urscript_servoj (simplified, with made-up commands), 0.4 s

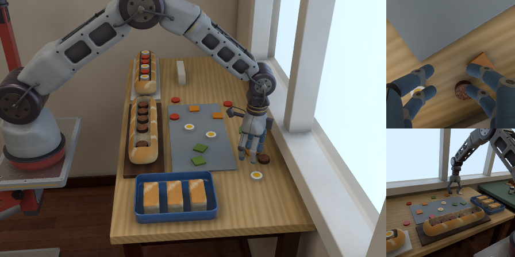R joints 3 49 82 1 51 -64, 923 -26 41, -3 2 -100, 49 87 0, 46, tips 18 -31 146, 18 31 146, -18 31 147, -18 -31 147. Torso joints 427. Base. Camera 651 -1032 779, 8 84 -54, 100 -9 0
servoj([0.0476, 0.8521, 1.4270, 0.0242, 0.8918, -1.1213])
rq_move(161)
set_thumb([0.018, -0.031, 0.146])
set_index([0.018, 0.031, 0.146])
set_middle([-0.018, 0.031, 0.147])
set_ring([-0.018, -0.031, 0.147])
set_torso([0.427])
set_base([0.000, 0.000, 0.0000])

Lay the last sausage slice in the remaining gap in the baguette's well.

servoj([0.1057, 0.9112, 1.3075, 0.2214, 1.0630, -0.7457])
rq_move(160)
set_thumb([0.018, -0.032, 0.146])
set_index([0.018, 0.032, 0.146])
set_ring([-0.018, -0.032, 0.146])
